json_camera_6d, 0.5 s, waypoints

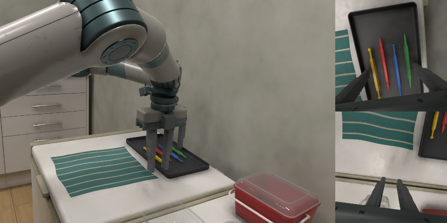R -26 150 815, -8 96 28, 85 -8 52, 34. L -10 139 1137, -8 96 28, 84 -8 53, 128. Base. Camera 483, 8 -96 -28
{"right": {"position": [-0.026, 0.150, 0.815], "rotation": [-0.517, -0.276, 0.810, 0.852, -0.078, 0.517], "gripper": 0.034}, "left": {"position": [-0.010, 0.139, 1.137], "rotation": [-0.531, -0.275, 0.801, 0.843, -0.082, 0.531], "gripper": 0.128}, "base": [0.000, 0.000, 0.000]}

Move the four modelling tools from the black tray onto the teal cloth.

{"right": {"position": [-0.027, 0.150, 0.814], "rotation": [-0.517, -0.276, 0.810, 0.852, -0.078, 0.517], "gripper": 0.034}, "left": {"position": [-0.012, 0.154, 1.142], "rotation": [-0.531, -0.275, 0.801, 0.844, -0.090, 0.529], "gripper": 0.085}, "base": [0.000, 0.000, 0.000]}
